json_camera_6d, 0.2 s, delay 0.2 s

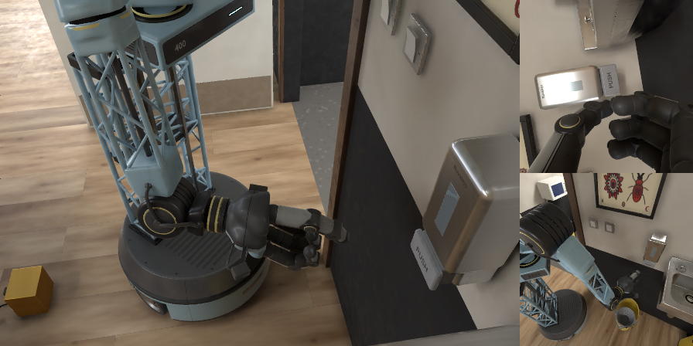R 121 101 737, 98 17 -6, -3 52 85, 0, tips 0 0 176, 30 14 132, 0 15 132, -30 14 132. Camera 1714, -3 -69 -72
{"arm": {"position": [0.121, 0.101, 0.737], "rotation": [-0.176, 0.836, -0.520, -0.033, 0.523, 0.852], "gripper": 0.000, "thumb": [0.000, 0.000, 0.176], "index": [0.030, 0.014, 0.132], "middle": [0.000, 0.015, 0.132], "ring": [-0.030, 0.014, 0.132]}}

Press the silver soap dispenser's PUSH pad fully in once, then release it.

{"arm": {"position": [0.190, 0.130, 0.731], "rotation": [-0.176, 0.836, -0.520, -0.034, 0.523, 0.852], "gripper": 0.000, "thumb": [0.000, 0.000, 0.176], "index": [0.030, 0.014, 0.132], "middle": [0.000, 0.015, 0.133], "ring": [-0.030, 0.014, 0.132]}}
